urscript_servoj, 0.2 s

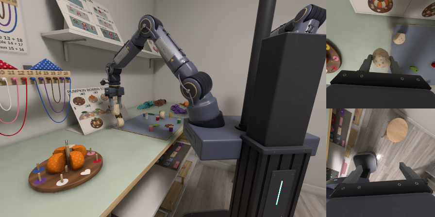R joints 9 7 -2 88 -20 82 -8, 408 -367 372, 0 0 -100, 0 -100 0, 110. L joints 41 26 -18 84 -3 54 1, 323 602 169, 0 0 -100, 82 -57 0, 49. Torso joints 576. Base. Camera -573 421 378, 97 -12 -23, -11 -99 3
servoj([0.1529, 0.1230, -0.0351, 1.5325, -0.3426, 1.4283, -0.1482]) # right
rq_move(0) # right
servoj([0.7102, 0.4618, -0.3202, 1.4694, -0.0590, 0.9401, 0.0192]) # left
rq_move(142) # left
set_torso([0.576])
set_base([0.000, 0.000, 0.0000])

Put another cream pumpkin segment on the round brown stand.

servoj([0.8306, 0.4040, -0.3091, 1.4856, -0.0414, 0.9593, -0.1963]) # left
rq_move(165) # left
set_base([0.000, 0.000, -0.0005])
